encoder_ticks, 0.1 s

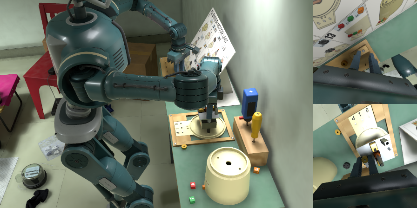R joints 99 30 -114 104 -86 69 83, 435 -108 905, 0 0 -100, 21 98 0, 19. L joints 68 64 -88 118 72 -79 10, 373 268 851, 0 1 -100, -72 -69 0, 25. Torso joints 406. Base. Camera 217 -1039 1734, 2 78 -63, 99 -8 -7
3179,2389,748,3227,1065,2836,2997,19,2821,2775,1042,3393,2871,1149,2159,25,406,0,0,2048

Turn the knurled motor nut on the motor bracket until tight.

3181,2392,747,3232,1059,2833,3268,29,2821,2775,1043,3394,2871,1149,2160,25,407,0,0,2048
